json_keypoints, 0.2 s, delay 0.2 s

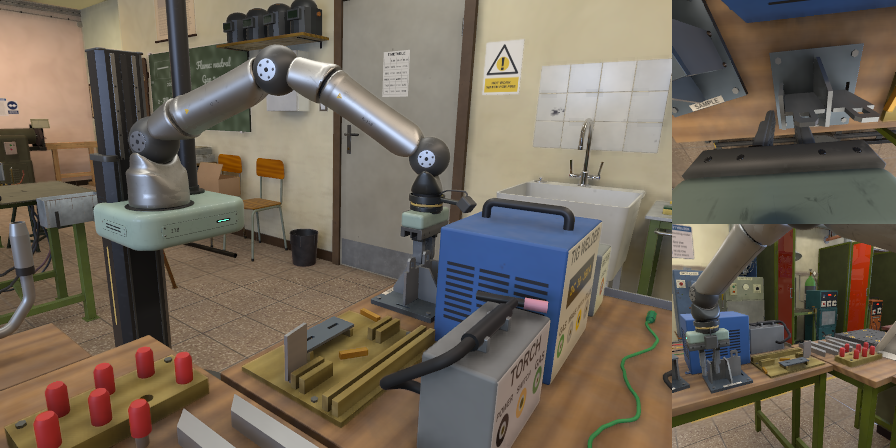R 678 209 53, 0 0 -100, 0 -100 0, 25. Camera 1088 -561 354, -62 75 -24, 77 64 1
{"arm": {"points": [678.2, 209.5, 173.4, 678.4, 232.0, 53.4, 678.3, 186.8, 53.5]}}

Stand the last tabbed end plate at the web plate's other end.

{"arm": {"points": [675.0, 197.3, 208.4, 675.3, 219.8, 88.4, 674.8, 174.6, 88.5]}}
